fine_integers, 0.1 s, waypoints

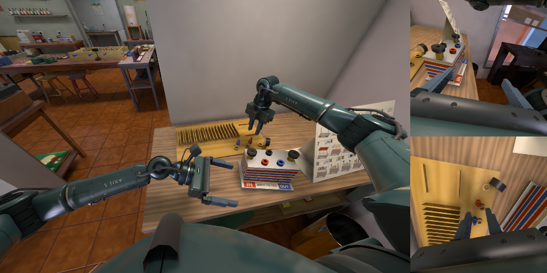R 547 -346 105, -1 1 -100, -93 -36 1, 31. L 301 -137 133, -26 -92 -29, -96 27 0, 110. Base. Camera 111 -18 509, 73 -16 -67, -21 -98 0
54723,-34555,10466,25857,-17807,-203,3102,30108,-13747,13335,11861,-15644,8781,10983,0,0,0

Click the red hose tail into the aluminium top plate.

54767,-34567,8674,25898,-17822,-106,3102,29964,-13723,13405,11785,-15679,8716,10983,11,-90,3
